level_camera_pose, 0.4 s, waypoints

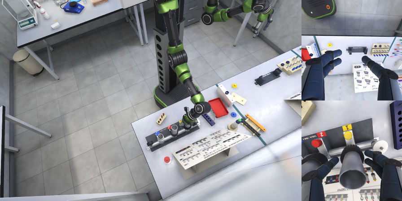R 142 1103 398, 1 100 0, 96 -1 27, 62, tips 0 -40 145, 12 39 146, -12 39 147. L 675 832 966, 17 98 -11, 92 -12 36, 48, tips 0 33 145, 12 -32 147, -12 -32 146. Base. Camera 1218, -9 87 48, 99 10 0
R535776349501600500596499527062t500500500i500500500m500500500 L669708491517598489592488536048t500500500i500500500m500500500 B500500500

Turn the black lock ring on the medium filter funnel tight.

R535776350501600500596499527062m500501500 Lm500499500
